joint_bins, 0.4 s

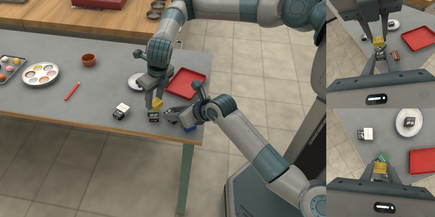R joints 31 73 -34 121 -111 100 121, 454 -495 85, 1 -14 -99, -99 -12 0, 44. L joints 53 -13 -78 89 -135 59 9, 442 -409 89, 8 -74 -67, -99 -11 0, 37. Torso joints 766. Camera 880 86 843, -42 -52 -74, -77 63 0

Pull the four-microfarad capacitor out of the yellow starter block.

128 128 128 128 128 128 128 68 128 130 128 131 128 129 129 52 128
